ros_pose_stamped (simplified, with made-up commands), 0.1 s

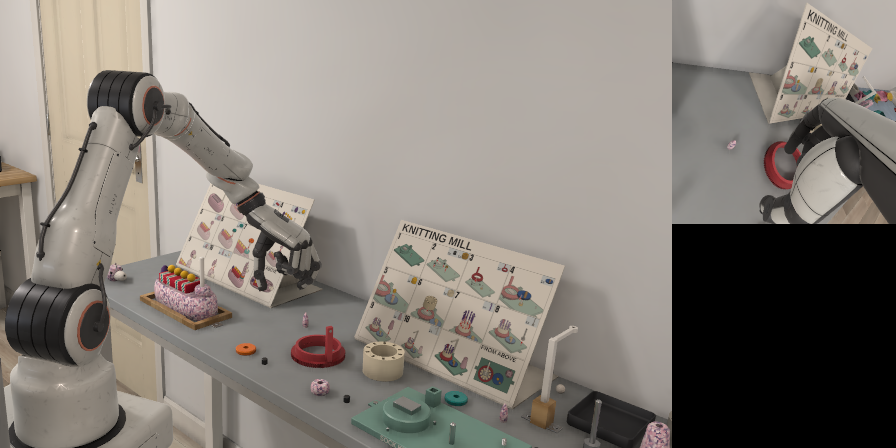R 675 -62 956, -7 2 -100, 33 -94 -4, 44, tips 21 18 176, 22 105 165, 9 61 105, -14 57 94, -30 56 84. Base. Camera -669 -732 1552, 89 36 -29, 39 -92 3
pose: {position: {x: 0.6750, y: -0.0624, z: 0.9562}, orientation: {x: -0.985, y: -0.170, z: 0.031, w: 0.016}}
gripper: {position: 0.0440}
thumb: {thumb_x: 0.0214, thumb_y: 0.0180, thumb_z: 0.1762}
index: {index_x: 0.0218, index_y: 0.1051, index_z: 0.1649}
middle: {middle_x: 0.0091, middle_y: 0.0615, middle_z: 0.1050}
ring: {ring_x: -0.0144, ring_y: 0.0572, ring_z: 0.0938}
little: {little_x: -0.0301, little_y: 0.0557, little_z: 0.0843}
base: {forward: 0.0000, left: 0.0000, turn_left: 0.000}

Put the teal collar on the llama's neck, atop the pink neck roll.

pose: {position: {x: 0.6690, y: -0.1159, z: 0.9465}, orientation: {x: -0.993, y: -0.100, z: 0.060, w: 0.008}}
gripper: {position: 0.0334}
thumb: {thumb_x: 0.0224, thumb_y: 0.0290, thumb_z: 0.1592}
index: {index_x: 0.0228, index_y: 0.1035, index_z: 0.1600}
middle: {middle_x: 0.0090, middle_y: 0.0619, middle_z: 0.1046}
ring: {ring_x: -0.0144, ring_y: 0.0573, ring_z: 0.0940}
little: {little_x: -0.0296, little_y: 0.0557, little_z: 0.0842}
